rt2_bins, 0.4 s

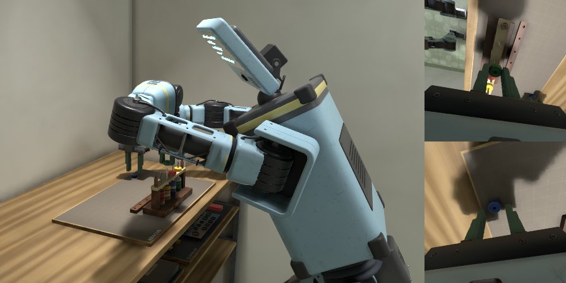R 664 -157 48, 0 0 -100, -100 1 0, 38. L 441 20 168, 1 0 -100, 100 -1 1, 24. Base. Camera -96 1140 573, 32 -91 -26, -94 -34 5

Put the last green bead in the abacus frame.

0 129 127 119 128 128 128 166 128 128 122 128 128 128 255 128 128 128
